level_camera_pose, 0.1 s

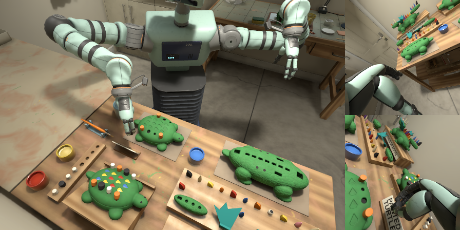R -135 525 406, 0 100 -7, 14 -7 -99, 10, tips 13 28 104, 21 49 105, 6 52 105. L 425 425 626, 0 100 0, -7 0 100, 81, tips 13 10 103, 18 -89 104, 3 -90 105. Base. Camera 632, 1 74 67, 100 -2 0
R466631352500600493514493401010t500500500i500500500m500500500 L606606407500600500493500600081t500500500i500500500m500500500 B500500500

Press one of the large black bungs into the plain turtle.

R476631356500600493504493400000t502513496i498493498m500494498
